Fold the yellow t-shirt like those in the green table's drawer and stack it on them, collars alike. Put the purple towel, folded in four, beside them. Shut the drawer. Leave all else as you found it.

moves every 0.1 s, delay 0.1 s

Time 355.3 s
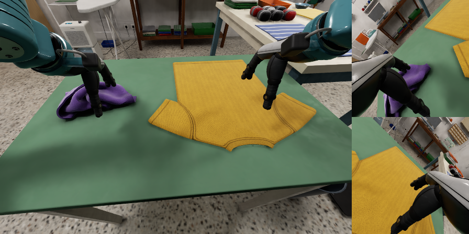C550 R549551322500600500496500600096t515488623i521606624m504606625e616528277 L452557323500600500505500400096t515512623i521394624m504394625e385528278 E497549

hold
E502510
E506533
E510559
E512573
E511564
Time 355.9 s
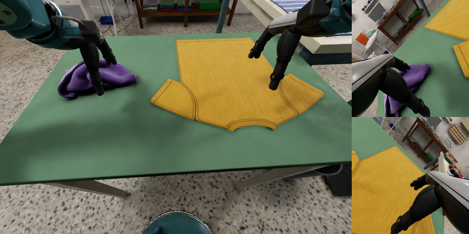C561 R552548324500600500499500600096t515488623i521606624m504606625e618525277 L455554328500600500501500400096t515512623i521394624m504394625e387525285 E499561

hold
hold
hold
hold
hold
hold
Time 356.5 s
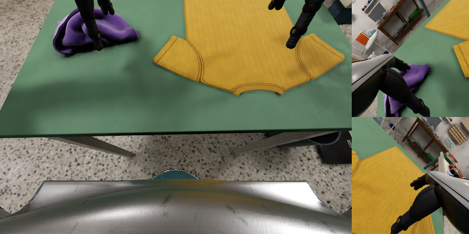C569 R554546325500600500501500600096t515488623i521606624m504606625e619524277 L457552331500600500499500400096t515512623i521394624m504394625e388524290 E500569

hold
E496499
E480494
E453486
E422477
E394468
E370461
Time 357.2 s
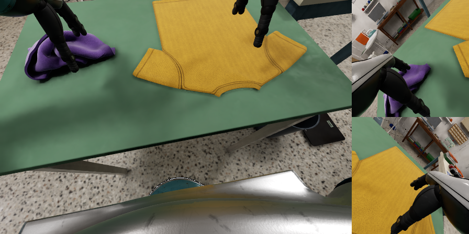C564 R527547336500600500472500596096t515488623i521606624m504606625e603525308 L433553314500600500528500404096t515512623i521394624m504394625e378525254 E483564

E354456
E345454
E346454
E356457
E375462
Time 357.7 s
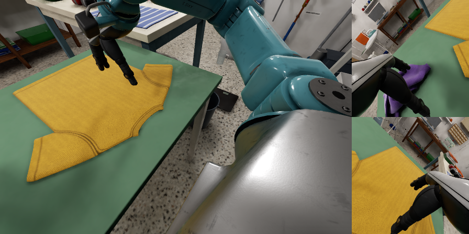C550 R446551322500600500411500545096t515488623i521606624m504606625e518528359 L398557238500600500590500455096t515512623i521394624m504394625e405528157 E436550

E400470
E432480
hold
hold
hold
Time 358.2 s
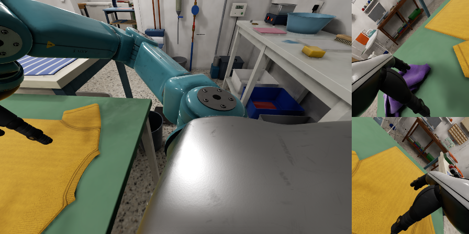C544 R418553296500600500400500509096t515488623i521606624m504606625e471530356 L404558200500600500600500491096t515512623i521394624m504394625e439530128 E415543

hold
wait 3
E502500
E512500
E530500
E552500
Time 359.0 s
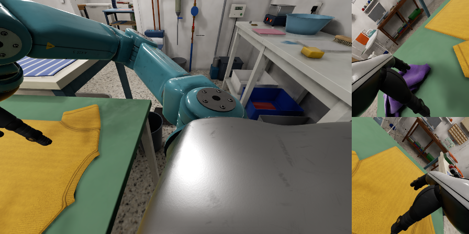C544 R421553300500600500401500514096t515488623i521606624m504606625e477530357 L402558204500600500599500486096t515512623i521394624m504394625e434530130 E417543

E574500
E596500
E616500
E633500
E648500
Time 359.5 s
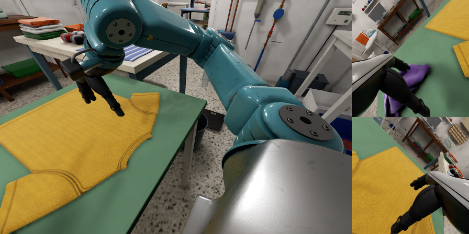C544 R466553330500600500422500563096t515488623i521606624m504606625e544530350 L401558257500600500578500437096t515512623i521394624m504394625e391530177 E448543

E661500
E671500
E677500
E680500
E680500
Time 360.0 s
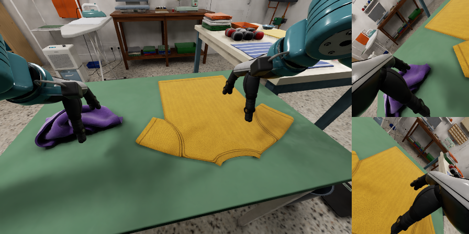C544 R558553315500600500505500600096t515488623i521606624m504606625e620530264 L461558326500600500495500400096t515512623i521394624m504394625e390530287 E502543

E676500
E669500
E659500
E646500
E630500
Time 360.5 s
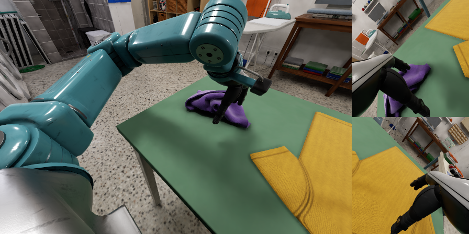C544 R600553234500600500583500555096t515488623i521606624m504606625e596530154 L550558318500600500417500444096t515512623i521394624m504394625e477530352 E555543

E612500
E591500
E569500
E546500
hold
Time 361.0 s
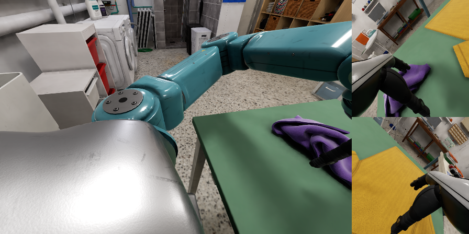C544 R588553186500600500600500509096t515488623i521606624m504606625e547530117 L584558283500600500400500490096t515512623i521394624m504394625e536530347 E584543

hold
hold
hold
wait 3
B497500500
B487500500
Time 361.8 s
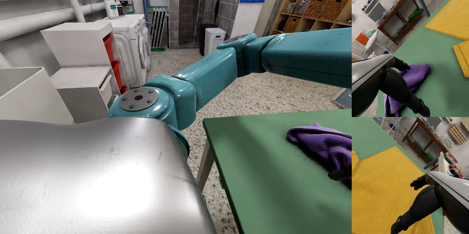C544 R586553183500600500600500506096t515488623i521606624m504606625e542530115 L586558280500600500400500494096t515512623i521394624m504394625e540530346 E586543

B472500500
B458500500
B451500501
B452500501
B460500500
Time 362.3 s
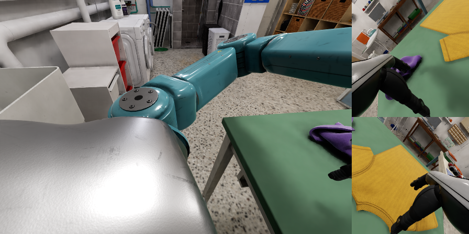C544 R587552183500600500600500506096t515488623i521606624m504606625e543530115 L586558280500600500400500494096t515512623i521394624m504394625e540530346 E586543

B473500500
hold
hold
hold
hold
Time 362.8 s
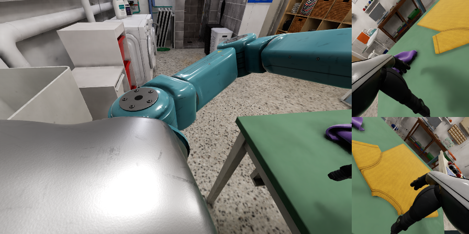C544 R586553183500600500600500506096t515488623i521606624m504606625e542530115 L586559280500600500400500494096t515512623i521394624m504394625e540530346 E586543

hold
hold
hold
hold
E499500
E486502
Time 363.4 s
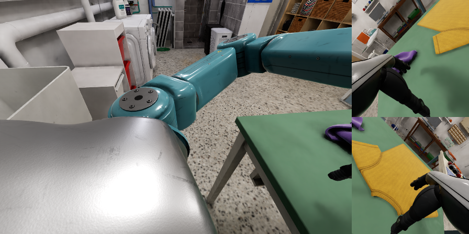C544 R587553183500600500600500506096t515488623i521606624m504606625e543530115 L586558280500600500400500494096t515512623i521394624m504394625e540530346 E586543

E463506
E432511
E402516
E376521
E358524
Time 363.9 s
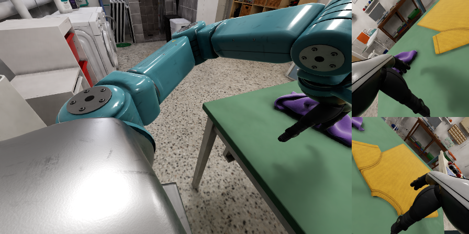C547 R599551221500600500590500544096t515488623i521606624m504606625e585529142 L561557311500600500410500456096t515512623i521394624m504394625e493529354 E563547

E347525
E345526
E352525
E368522
E392518
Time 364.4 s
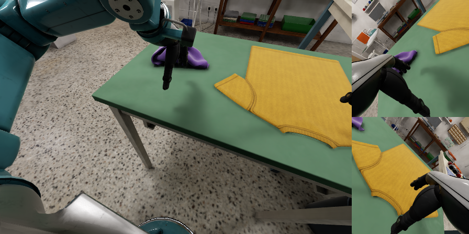C555 R575549302500600500529500596096t515488623i521606624m504606625e624527238 L484555335500600500472500404096t515512623i521394624m504394625e406527314 E516555

E422513
E455507
hold
hold
hold
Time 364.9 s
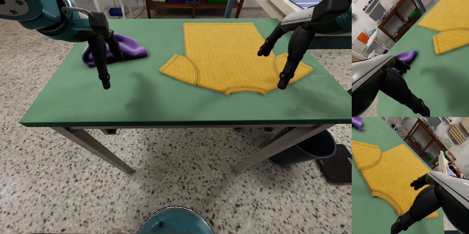C558 R555549321500600500502500600096t515488623i521606624m504606625e619526272 L458555328500600500499500400096t515512623i521394624m504394625e388526287 E500557

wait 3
E498500
E486498
E462494
E432489
E402484
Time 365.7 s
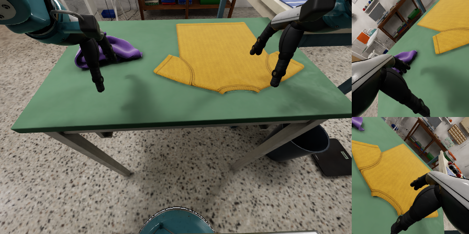C557 R546549326500600500492500600096t515488623i521606624m504606625e615526284 L449555323500600500508500400096t515512623i521394624m504394625e384526276 E495556

E376480
E357476
E347474
E345474
E353476
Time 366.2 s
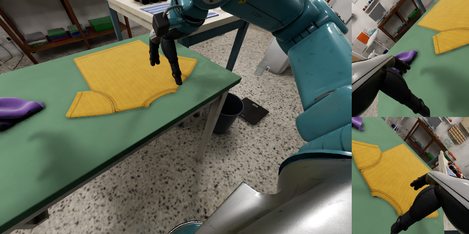C550 R474551334500600500428500569096t515488623i521606624m504606625e554528348 L404557267500600500572500431096t515512623i521394624m504394625e386528188 E453549

E369478
E392482
E421487
E454492
hold
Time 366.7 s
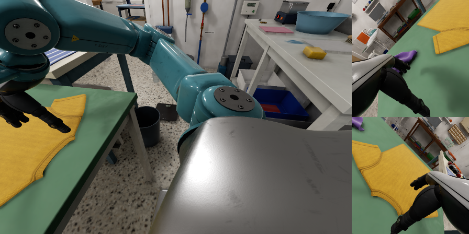C544 R420552299500600500401500513096t515488623i521606624m504606625e476530357 L403558204500600500599500487096t515512623i521394624m504394625e435530130 E417543

hold
hold
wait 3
E501500
E511499
E531496
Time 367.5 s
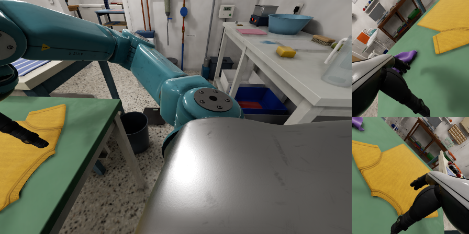C543 R418553296500600500400500509096t515488623i521606624m504606625e471530356 L404558200500600500600500491096t515512623i521394624m504394625e439530127 E414543

E557492
E585488
E610484
E631481
E648479
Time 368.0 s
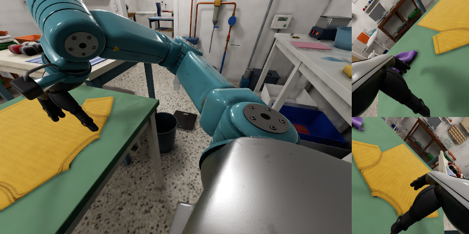C540 R449554322500600500412500548096t515488623i521606624m504606625e522531356 L398559239500600500588500452096t515512623i521394624m504394625e402531158 E438540

E661477
E668476
E669476
E664477
E654478
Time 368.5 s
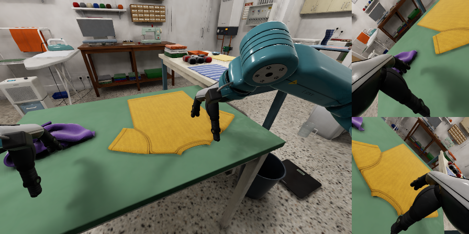C533 R538556324500600500483500599096t515488623i521606624m504606625e610533288 L442562313500600500517500401096t515512623i521394624m504394625e381533260 E489532

E638480
E618483
E594487
E567491
E538494
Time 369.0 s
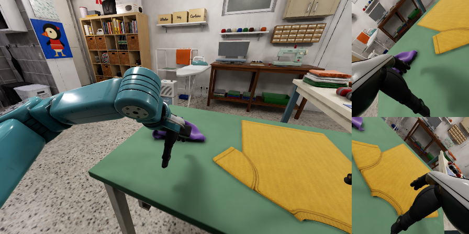C527 R588558276500600500550500587096t515488623i521606624m504606625e621535203 L507564329500600500450500413096t515512623i521394624m504394625e426535327 E529527

hold
hold
hold
hold
hold
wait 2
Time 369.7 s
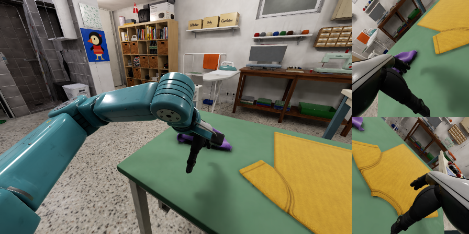C526 R592558268500600500558500582096t515488623i521606624m504606625e618535191 L516564328500600500442500418096t515512623i521394624m504394625e436536333 E534526

R500496499e499499501 L500496500e501502499
R499489499e498496501 L499489499e503501498
R499482499e496490500 L499481498501500500500e503496496
R499477499501500499500e495485499 L499477499e502490494
R500473499e494481499 L500473500e503487493
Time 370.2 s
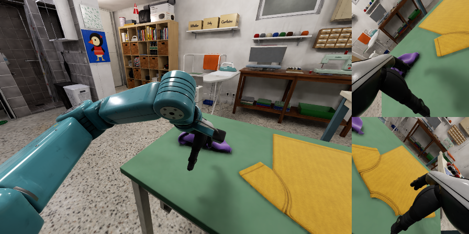C526 R594557270500600501558499582096t515488623i521606624m504606625e619538194 L518563331500600501442501418096t515512623i521394624m504394625e439540335 E534526

R500473499e494480500 L500473499e503486493
R500475500e494480499 L500475500e501485493
R500478500e494480498 L500478500e500485493
R500479500e495480497 L500480500e499485493
R500481500e495481497 L500480500e500485493
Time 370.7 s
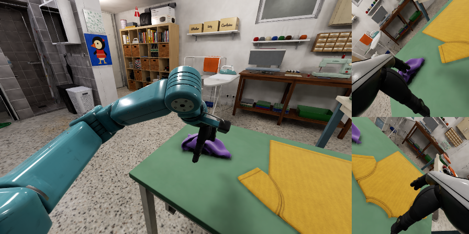C526 R598556276501600501558499582096t515488623i521606624m504606625e619540199 L522562336500600501442500418096t515512623i521394624m504394625e444544336 E534526

R500481501e495481497 L500480500500500499500e500485493
R500481500e495481497 L500481500e500486493
R500480500e495481497 L500481501e501486493
R500480501e495480498 L501480501e502486493
R500481501e495481498 L501481500e503486493
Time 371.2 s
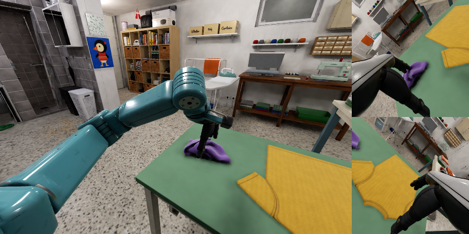C526 R601557281501600501558499582096t515488623i521606624m504606625e620540203 L525563341501600500442501418096t515512623i521394624m504394625e447548337 E534526

R501483501499500501500e495482498 L500483500e503488493
R501487501e495484497 L500487501500500501500e502491493
R501492501e497489497 L501493501e503497494
R501498501 L501498501e503503497
hold
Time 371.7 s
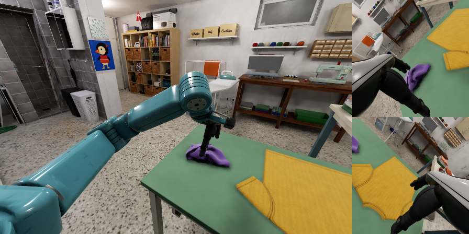C526 R604560285500600500558500582096t515488623i521606624m504606625e620543205 L528566345500600500442500418096t515512623i521394624m504394625e451554338 E534526

L500500501
hold
hold
E495503
E476513
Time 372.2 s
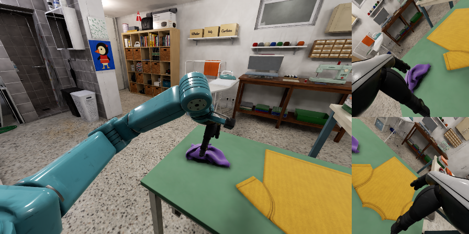C526 R604560285500600500557500582096t515488623i521606624m504606625e620542205 L527566345500600500443500418096t515512623i521394624m504394625e451554337 E534526

E451525
E435533
E440530
hold
hold
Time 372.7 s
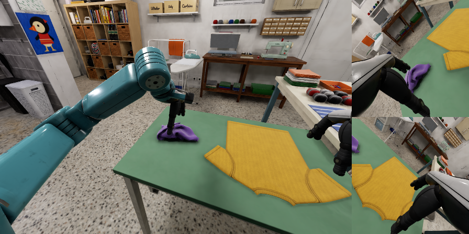C534 R585557313500600500533500594096t515488623i521606624m504606625e622540241 L495563350500600500467500406096t515512623i521394624m504394625e423551322 E518534

hold
hold
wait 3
B501501500
B501506500
B502513500
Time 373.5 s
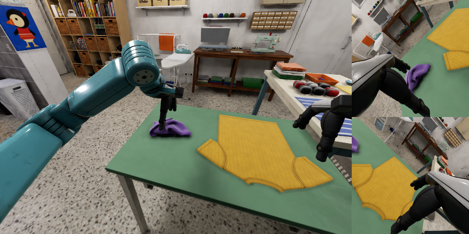C535 R583557315500600500531500595096t515488623i521606624m504606625e621539244 L493563350500600500469500405096t515512623i521394624m504394625e421551321 E517534

B503520500
B504528500
B505535500
B506541500
B507546500
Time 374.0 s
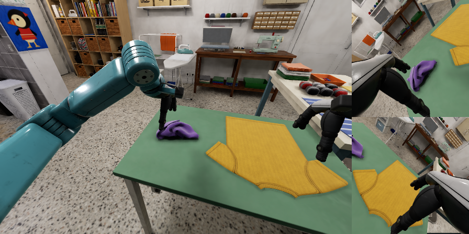C535 R583557315500600500531500595096t515488623i521606624m504606625e620539245 L493563350500600500469500405096t515512623i521394624m504394625e419551322 E517534

B507551499
B508556499
B509560500
R499500500 B509564500
B509566500
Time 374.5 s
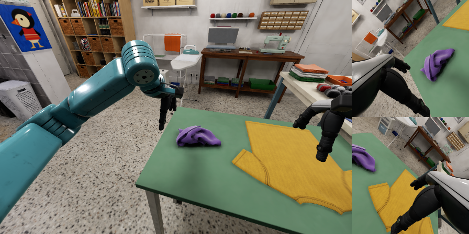C535 R583557315500600500531500595096t515488623i521606624m504606625e619539245 L493563350500600500469500405096t515512623i521394624m504394625e418551322 E517534

B510567499
B510568499
B510568500
B509567500
B509566500
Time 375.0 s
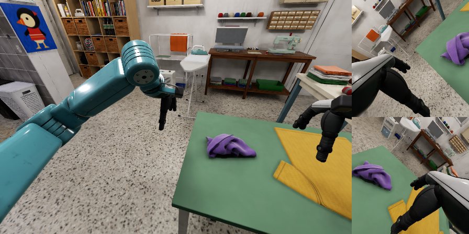C535 R583557315500600500531500595096t515488623i521606624m504606625e619539245 L493563350500600500469500405096t515512623i521394624m504394625e418551322 E517534

B509564499
B509560499
B508556500
B507551500
B507546500
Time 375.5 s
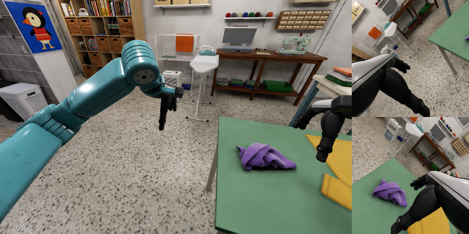C535 R583557315500600500531500595096t515488623i521606624m504606625e620539244 L493563350500600500469500405096t515512623i521394624m504394625e419551321 E517534

B506540500
B505534500
B504528500
B503521500
B502513500
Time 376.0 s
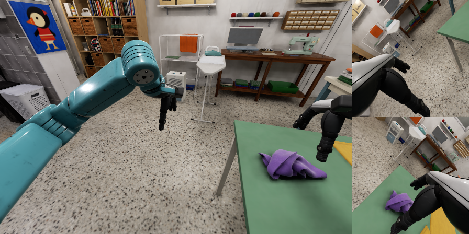C535 R583557315500600500531500595096t515488623i521606624m504606625e622539244 L493563350500600500469500405096t515512623i521394624m504394625e421551321 E517534

B501506499
B500503497
B500506492
B500512486
B500519480
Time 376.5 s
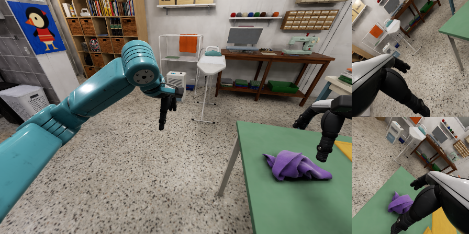C535 R583557315500600500531500595096t515488623i521606624m504606625e621539243 L493563350500600500469500405096t515512623i521394624m504394625e421551321 E517534

B500525473
B501530467
L500500500 B502535462
B502540456
B502544450
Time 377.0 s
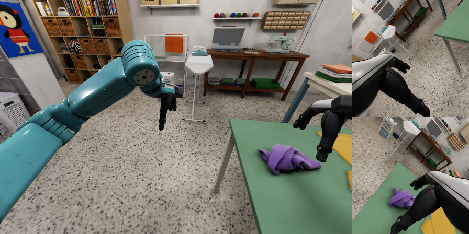C535 R583557315500600500531500595096t515488623i521606624m504606625e620539242 L493563350500600500469500405096t515512623i521394624m504394625e421551322 E517534

B502548446
B503552442
B503556437
B503559433
B504562430
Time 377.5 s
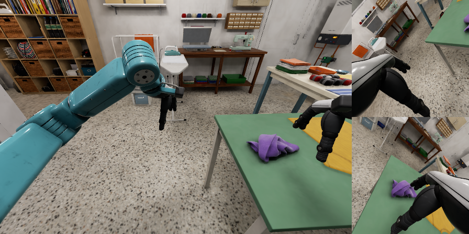C535 R583557315500600500531500595096t515488623i521606624m504606625e620539241 L493563350500600500469500405096t515512623i521394624m504394625e422551323 E517534

B505565427
B505567425
B505569423
B505570421
B505571420
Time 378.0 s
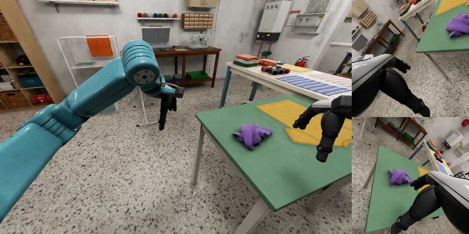C535 R583557315500600500531500595096t515488623i521606624m504606625e620539240 L493563350500600500469500405096t515512623i521394624m504394625e422551324 E517534

B505571420
B505571420
B505570421
B505569422
B505568423
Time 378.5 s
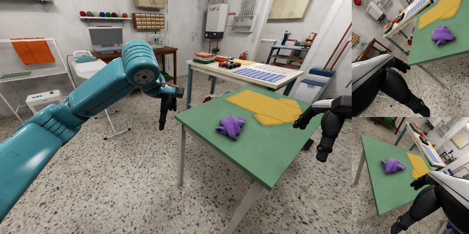C535 R583557315500600500531500595096t515488623i521606624m504606625e620539241 L493563350500600500469500405096t515512623i521394624m504394625e422551324 E517534

B505566425
B505564428
B504561432
B503558435
B503555439
